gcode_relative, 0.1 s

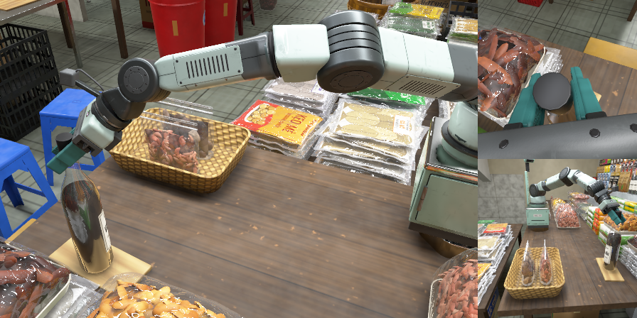R 431 -743 298, 41 -66 -63, -85 -53 0, 33. Camera 874 -191 757, -74 -33 -59, -40 91 0

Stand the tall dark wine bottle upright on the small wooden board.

G91 G1 X0.3 Y-0.7 Z-2.0 A-0.2 B0.2 C0.0 S61.5
